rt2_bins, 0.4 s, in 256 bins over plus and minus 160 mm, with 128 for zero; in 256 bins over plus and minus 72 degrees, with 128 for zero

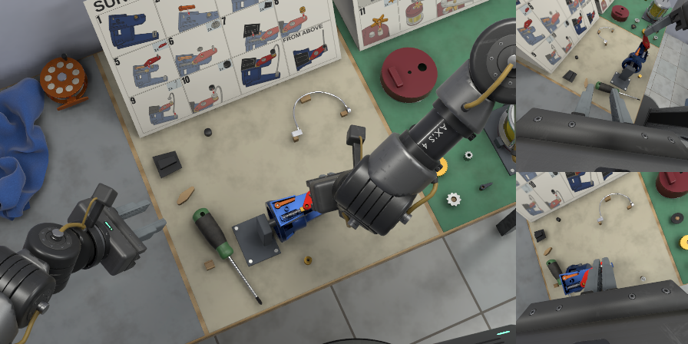R 472 -45 159, 46 4 -89, -8 -99 -9, 4. L 504 248 213, 24 -66 -71, -94 -34 0, 30. Base. Camera 152 192 1372, 29 -10 -95, -36 -93 -1

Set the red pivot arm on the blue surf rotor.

0 128 128 129 121 125 128 255 128 128 128 128 128 128 186 128 128 128
